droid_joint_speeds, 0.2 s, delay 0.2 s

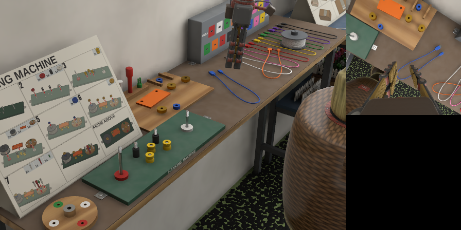R joints 21 1 32 112 10 32 -59, 462 -136 133, 8 7 -99, 50 -87 -2, 37. Torso joints 254. Base. Camera -178 1136 761, 48 -71 -51, -83 -56 0

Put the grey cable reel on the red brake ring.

[0.40, 0.26, -0.08, -0.33, -0.11, 0.21, -0.30, 0.72, 0.000, 0.000, 0.000, 0.00]
